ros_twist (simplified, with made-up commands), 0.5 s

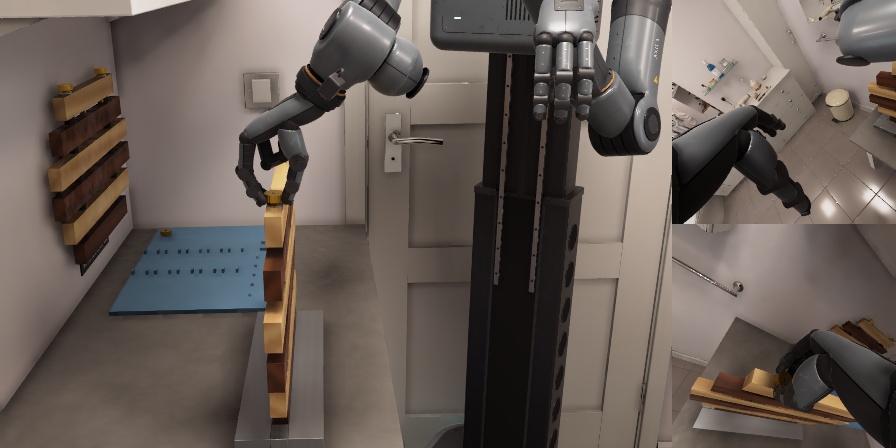R 701 -73 350, -1 0 -100, 30 -95 0, 16, tips 14 30 123, 25 62 124, 6 65 125, -13 42 57. L 510 217 464, 0 0 -100, -94 -33 0, 96, tips 17 13 122, 29 -106 123, 6 -107 125, -18 -107 121. Camera 1424 490 627, -79 -51 -33, -54 84 -2

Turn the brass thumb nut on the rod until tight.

right_twist: {linear: {x: 0.002, y: -0.001, z: 0.000}, angular: {x: 0.00, y: 0.00, z: -0.20}}
right_gripper: {position: 0.002}
right_thumb: {thumb_x: 0.003, thumb_y: 0.000, thumb_z: 0.000}
right_index: {index_x: 0.000, index_y: 0.000, index_z: 0.000}
right_middle: {middle_x: 0.000, middle_y: 0.000, middle_z: 0.000}
right_ring: {ring_x: 0.000, ring_y: 0.003, ring_z: -0.001}
left_twist: {linear: {x: 0.000, y: 0.000, z: 0.000}, angular: {x: 0.00, y: 0.00, z: 0.00}}
left_gripper: {position: 0.096}
left_thumb: {thumb_x: 0.000, thumb_y: 0.000, thumb_z: 0.000}
left_index: {index_x: 0.000, index_y: 0.000, index_z: 0.000}
left_middle: {middle_x: 0.000, middle_y: 0.000, middle_z: 0.000}
left_ring: {ring_x: 0.000, ring_y: 0.000, ring_z: 0.000}
